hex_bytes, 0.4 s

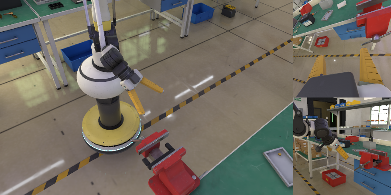R 43 712 664, 67 67 -31, -61 25 -75, 111. Camera 1627, 1 71 70, 100 -2 0

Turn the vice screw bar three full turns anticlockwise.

done
